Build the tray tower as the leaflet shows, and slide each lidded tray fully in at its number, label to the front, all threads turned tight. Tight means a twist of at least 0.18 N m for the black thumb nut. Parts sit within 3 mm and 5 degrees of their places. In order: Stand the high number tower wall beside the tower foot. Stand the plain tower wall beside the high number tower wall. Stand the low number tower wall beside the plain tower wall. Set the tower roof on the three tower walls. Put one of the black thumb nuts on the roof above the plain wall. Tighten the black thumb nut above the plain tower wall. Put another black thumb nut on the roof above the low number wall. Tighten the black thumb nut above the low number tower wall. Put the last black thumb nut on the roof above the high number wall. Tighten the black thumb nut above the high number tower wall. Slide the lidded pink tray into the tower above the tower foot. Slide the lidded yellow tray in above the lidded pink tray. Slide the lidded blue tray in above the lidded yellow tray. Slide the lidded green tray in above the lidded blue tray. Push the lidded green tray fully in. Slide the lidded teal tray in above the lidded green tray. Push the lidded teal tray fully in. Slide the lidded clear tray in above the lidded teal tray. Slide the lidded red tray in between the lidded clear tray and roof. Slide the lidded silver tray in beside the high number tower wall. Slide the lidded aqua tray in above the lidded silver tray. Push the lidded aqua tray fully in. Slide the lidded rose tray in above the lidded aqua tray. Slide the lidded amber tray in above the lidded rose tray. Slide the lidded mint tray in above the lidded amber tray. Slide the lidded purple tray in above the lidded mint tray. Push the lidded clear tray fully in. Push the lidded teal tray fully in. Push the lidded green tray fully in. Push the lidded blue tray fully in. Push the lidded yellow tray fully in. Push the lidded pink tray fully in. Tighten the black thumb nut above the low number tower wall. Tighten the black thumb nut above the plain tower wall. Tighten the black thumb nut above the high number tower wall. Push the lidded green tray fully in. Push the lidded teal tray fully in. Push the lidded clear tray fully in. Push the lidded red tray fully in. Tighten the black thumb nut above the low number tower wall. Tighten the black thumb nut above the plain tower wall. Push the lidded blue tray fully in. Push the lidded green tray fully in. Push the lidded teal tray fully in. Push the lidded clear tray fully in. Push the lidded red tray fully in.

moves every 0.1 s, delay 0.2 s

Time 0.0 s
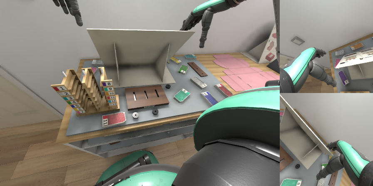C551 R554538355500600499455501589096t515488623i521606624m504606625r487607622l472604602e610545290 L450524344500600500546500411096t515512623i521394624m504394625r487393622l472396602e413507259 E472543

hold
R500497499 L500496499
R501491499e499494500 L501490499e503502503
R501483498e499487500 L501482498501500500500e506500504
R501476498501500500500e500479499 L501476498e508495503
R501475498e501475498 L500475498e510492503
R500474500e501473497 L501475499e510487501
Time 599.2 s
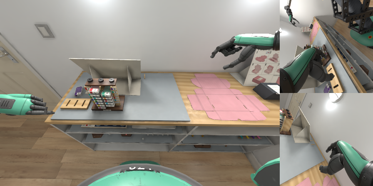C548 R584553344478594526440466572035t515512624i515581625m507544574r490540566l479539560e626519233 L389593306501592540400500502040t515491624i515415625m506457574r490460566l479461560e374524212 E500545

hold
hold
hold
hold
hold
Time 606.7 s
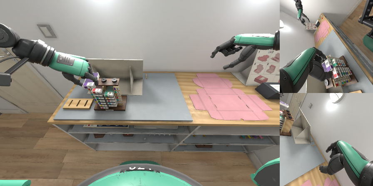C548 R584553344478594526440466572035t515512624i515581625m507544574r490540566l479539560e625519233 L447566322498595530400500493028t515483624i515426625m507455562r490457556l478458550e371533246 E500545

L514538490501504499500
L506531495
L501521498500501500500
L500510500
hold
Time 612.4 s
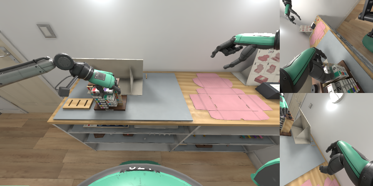C548 R584553343478594526440466572035t515512624i515581625m507544574r490540566l479539560e625519233 L462588331500596527400500501038t516490624i515417625m507457574r490460566l479461560e377539264 E500545

L500496486
L500493481
L499492481
L500493484500500500500
L500496491
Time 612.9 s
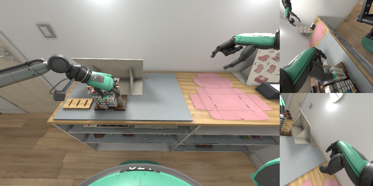C548 R584553343478594526440466572035t515512624i515581625m507544574r490540566l479539560e625519233 L462586325500596527400500501038t515490624i515417625m507457574r490460566l479461560e375539260 E500545

hold
hold
hold
L500499500
L503499500501500500500
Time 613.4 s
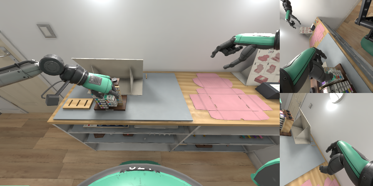C548 R584553343478594526440466572035t515512624i515581625m507544574r490540566l479539560e625519233 L462584321500596527400500501038t515490624i515417625m507457574r490460566l479461560e374538257 E500545

L508499501503500500500
L517499503506500500500
L527499505510500500500e507499516
L537497506513500500500
L543494507516500499500
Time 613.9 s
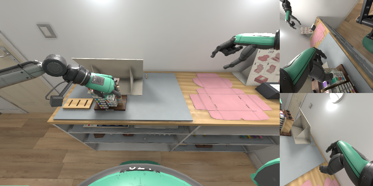C548 R584552344478594526440466572035t515512624i515581625m507544574r490540566l479539560e625519233 L465584322500595532400500501038t515490624i515417625m507457574r490460566l479461560e375538260 E500545

L544493506516501499500
L540491505514501499500
L531492504512500499500
L521494502508500499500
L511496501505500500500
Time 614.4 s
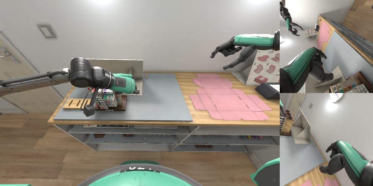C548 R584553344478594526440466572035t515512624i515581625m507544574r490540566l479539560e625519233 L488581327501583556400500502038t515490624i515417625m507457574r490460566l479461560e385541276 E500545

L504497500
hold
hold
hold
hold
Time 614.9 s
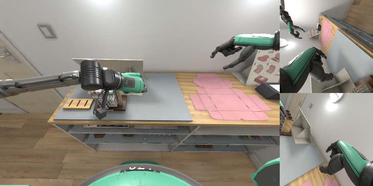C548 R584553344478594526440466572035t515512624i515581625m507544574r490540566l479539560e625519233 L493579328501579562400500501038t515490624i515417625m507457574r490460566l479461560e387542279 E500545

hold
L499501500
hold
L500501500
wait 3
B498505500
B495512500
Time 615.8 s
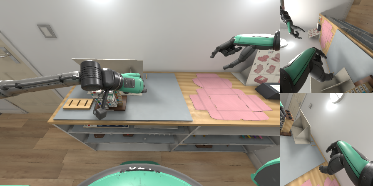C548 R584553344478594526440466572035t515512624i515581625m507544574r490540566l479539560e625519233 L493580328501579562400500501038t515490624i515417625m507457574r490460566l479461560e387542279 E500545

B492521500
B488529500
B485536499
B484541499
B483544499
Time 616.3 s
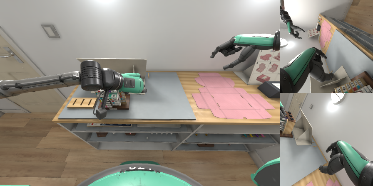C548 R584553344478594526440466572035t515512624i515581625m507544574r490540566l479539560e624519232 L492580328501579561400500502038t515490624i515417625m507457574r490460566l479461560e386542278 E500545

B482546500
B482546499
B482544499
B484540499
B486535500
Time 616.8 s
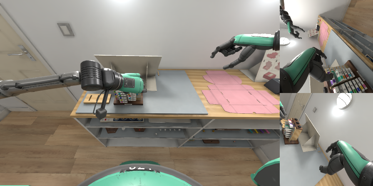C548 R584553344478594526440466572035t515512624i515581625m507544574r490540566l479539560e625519233 L493580328501579562400500502038t515490624i515417625m507457574r490460566l479461560e387542279 E500545

B489528500
B492520500
B495512500
hold
hold
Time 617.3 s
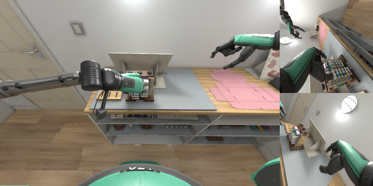C547 R584553344478594527440466572035t515512624i515581625m507544574r490540566l479539560e626519233 L493580328501579562400500502038t515490624i515417625m507457574r490460566l479461560e388542279 E500545

hold
hold
hold
hold
hold
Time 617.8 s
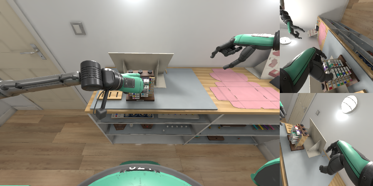C548 R584553344478594526440466572035t515512624i515581625m507544574r490540566l479539560e625519233 L493580328501579562400500502038t515490624i515417625m507457574r490460566l479461560e387542279 E500545

hold
hold
L501502501501500500500
L502505502503500500500
L503509505506500500500
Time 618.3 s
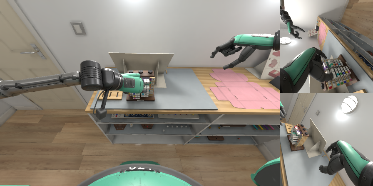C548 R584553344478594526440466572035t515512624i515581625m507544574r490540566l479539560e625519233 L493580328501579562400500502038t515490624i515417625m507457574r490460566l479461560e387542279 E500545

L505512507509500500500
L506515510511500499500
L507518511512501499500
L507519511513501500500
L507519510513500500500
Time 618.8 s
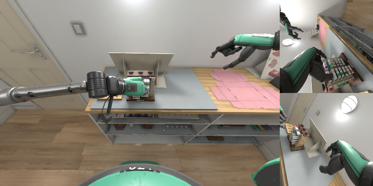C548 R584553344478594526440466572035t515512624i515581625m507544574r490540566l479539560e625519233 L495586332501569572400500502038t515490624i515417625m507457574r490460566l479461560e389549279 E500545

L507517509512500499500
L505514508510500499500
L504510506507501500500
L502507504505500500500
hold
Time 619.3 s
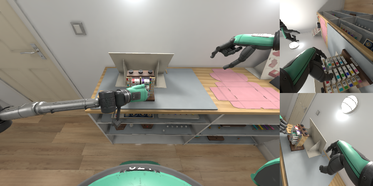C548 R584553344478594526440466572035t515512624i515581625m507544574r490540566l479539560e625519233 L498594337502554584400500502038t515490624i515417625m507457574r490460566l479461560e392558279 E500545

hold
hold
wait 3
L500499501
hold
hold
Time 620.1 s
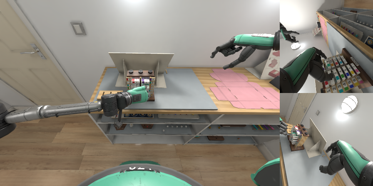C548 R584553344478594526440466572035t515512624i515581625m507544574r490540566l479539560e625519233 L499596338502550587400500502038t515490624i515417625m507457574r490460566l479461560e393561278 E500545

hold
L499500504
L498501509
L498501514
L499500516
L500500515
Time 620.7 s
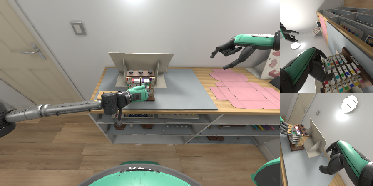C548 R584553344478594526440466572035t515512624i515581625m507544574r490540566l479539560e625519233 L498596340502550587400500502038t515490624i515417625m507457574r490460566l479461560e393560279 E500545

L500499513
L500498512
L499498512
L500499509
L500500506
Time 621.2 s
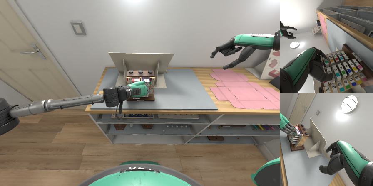C548 R584553344478594526440466572035t515512624i515581625m507544574r490540566l479539560e625519233 L498595348502550587400500502038t515490624i515417625m507457574r490460566l479461560e394559281 E500545

L500500503
L500500500
L500500497
L499500496
L499500492
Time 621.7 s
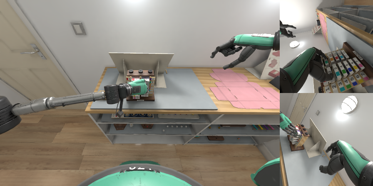C548 R584553344478594526440466572035t515512624i515581625m507544574r490540566l479539560e625519233 L498595350502550586400500502038t516490624i515417625m507457574r490460566l479461560e395559282 E500545

L500501488e497499497
L500501488
L500501491
L500501495
hold
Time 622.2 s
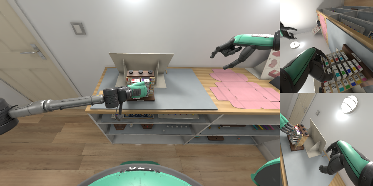C548 R584553344478594526440466572035t515512624i515581625m507544574r490540566l479539560e625519233 L498596346502550587400500502038t515490624i515417625m507457574r490460566l479461560e394559280 E500545

hold
L500504500
L500508500
L500511500
L500512502
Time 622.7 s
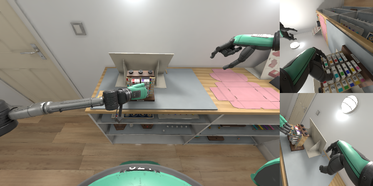C548 R584553344478594526440466572035t515512624i515581625m507544574r490540566l479539560e625520233 L498597345502550587400500502038t515490624i515417625m507457574r490460566l479461560e394560280 E500545

L500509506
L500504510
L500501511
L500500511
L500499509
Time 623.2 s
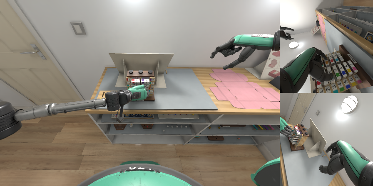C548 R584553344478594526440466572035t515512624i515581625m507544574r490540566l479539560e625519233 L498602348502550587400500502038t515490624i515416625m507457574r490460566l479461560e395562280 E500545

L500499506
hold
hold
L499501501
L499501499
L499500497
